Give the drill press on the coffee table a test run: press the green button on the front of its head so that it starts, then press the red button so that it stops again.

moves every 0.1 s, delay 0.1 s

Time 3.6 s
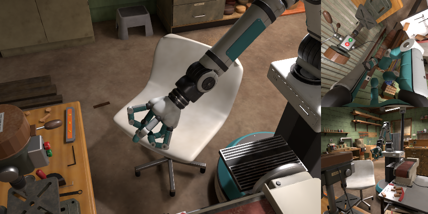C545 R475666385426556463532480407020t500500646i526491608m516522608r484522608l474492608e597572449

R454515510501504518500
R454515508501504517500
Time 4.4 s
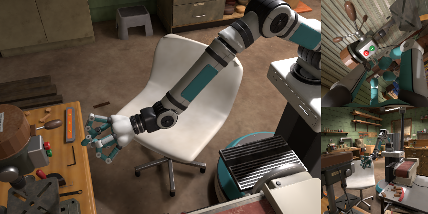C545 R437677389406519473528500404020t500500646i526491608m516522608r484522608l474492608e569599440

R500498500500500501500
hold
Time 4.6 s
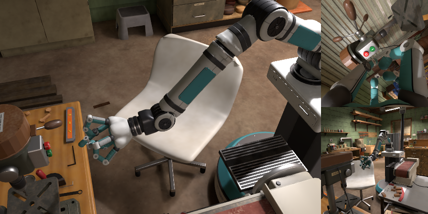C545 R436677389405518473527500404020t500500646i526491608m516522608r484522608l474492608e568601439

hold
hold
hold
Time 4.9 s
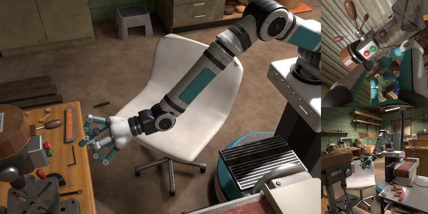C545 R437677388405518473527500404020t500500646i526491608m516522608r484522608l474492608e568601439

hold
R500498501
hold
R501498501
hold
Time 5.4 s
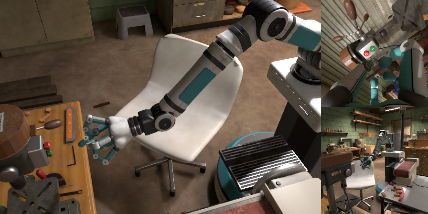C545 R436677388405518473527500404020t500500646i526491608m516522608r484522608l474492608e568602439

R498499500
R486501497
R475503494
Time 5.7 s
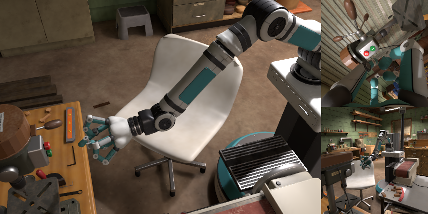C545 R436677388405518473527500404020t500500646i526491608m516522608r484522608l474492608e568602439

R470504493
R471503493
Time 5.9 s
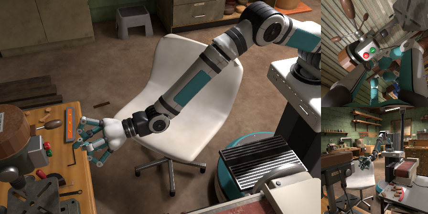C545 R430678387405518473527500404020t500500646i526491608m516522608r484522608l474492608e565607438

R475501495
R480499496
